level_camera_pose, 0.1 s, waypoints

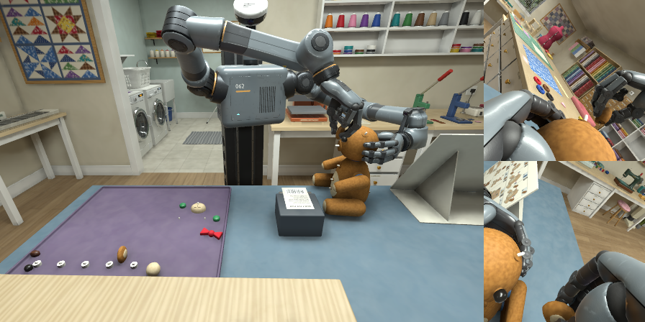R 260 193 607, -6 100 7, 78 9 -62, 9, tips 17 34 123, 25 61 125, 6 58 124, -14 43 56. L 367 254 675, -99 1 15, 15 -2 99, 96, tips 16 20 119, 28 -93 126, 6 -98 126, -17 -92 122. Base. Camera 469, -1 42 91, 100 2 0
R565548402494600507578509438009t500500500i500500500m500500500r500500500 L592563419401501515515498599096t500500500i500500500m500500500r500500500 B500500500

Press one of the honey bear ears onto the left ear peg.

R586544403509599513596495473000t508543475i498473487m500478488r500499501 L592564419401501515515498599084t501465507i499530499m499515500r497503501
